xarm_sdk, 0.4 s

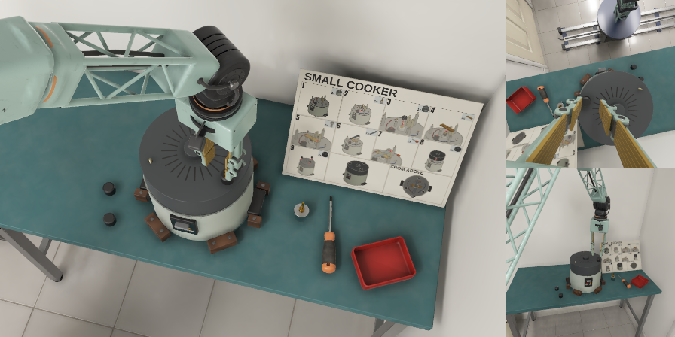R 678 -487 1059, 0 2 -100, 34 94 2, 46. Base. Camera 168 -679 2141, 43 10 -90, 24 -97 0
arm.set_servo_cartesian([678.0, -486.9, 1058.8, 179.0, -0.5, 160.1])
arm.set_gripper_position(222)
base.move(0.0, 0.0, 0.0)

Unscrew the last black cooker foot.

arm.set_servo_cartesian([677.5, -501.9, 1044.2, 179.9, 0.1, 157.4])
base.move(0.1, 0.0, 0.0)
